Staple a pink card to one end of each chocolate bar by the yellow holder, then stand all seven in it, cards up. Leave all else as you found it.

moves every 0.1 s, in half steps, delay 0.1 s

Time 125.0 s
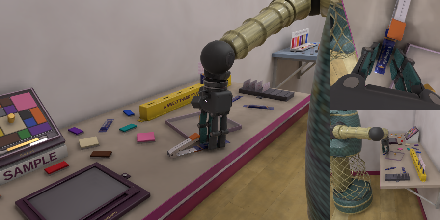C520 R529591431495600497457500590038e625500503

R504454507e516472497
R520450529502496499500e545474501
R538458555502494499478e576482506
R553464579500492500500e601484504
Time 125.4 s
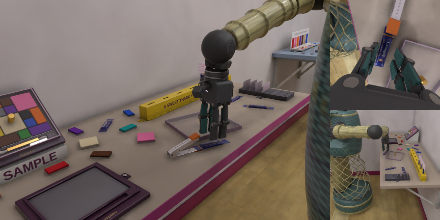C520 R531584434495600498456500590038e630495503

R562466595499492498500e616486500
R566470600501490497500e619488495
R569474603501490497500e617494489
R567478604503490497500e614498488
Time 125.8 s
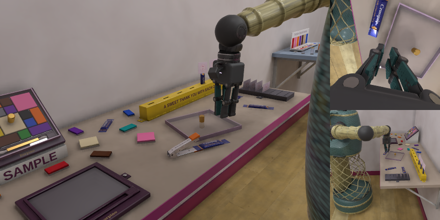C520 R545576456496600498449500586016e660492502

R567482602503490497500e600504485
R564486601501490497500e593502481
R562490593501492497500e582504480
R548492572501494497500e558506484
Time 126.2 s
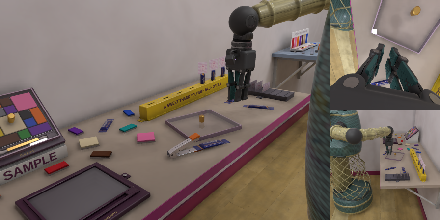C520 R559572478497600498443500582016e681494498

R532494550502494499500e540504488
R526494546504494499500e535504490
R533494554e534504488
R549496574501494497500e547508484
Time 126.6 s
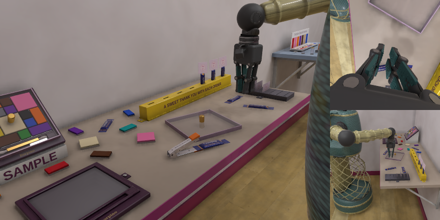C520 R566571489497600499440499580016e688495496

R562496593501490497500e552508480
R567498602501490497500e556512479
R567500602502490499500e550512479
R567506602502490499500e540512482
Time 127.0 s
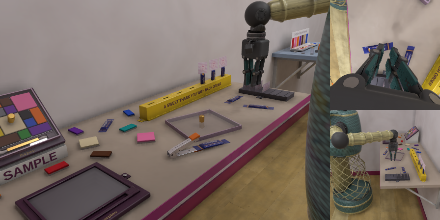C520 R579570508498600499435499576016e699497492

R567506604501490497500e535516486
R567510602503490497500e528516488
R562514593503490497500e522512490
R547512570e514506493
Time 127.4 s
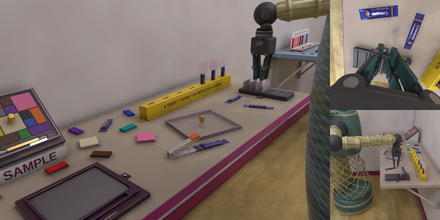C520 R593571530499600500429500571016e707500488

R530506549502496499500e506508498
R512502523e502504499
hold
hold
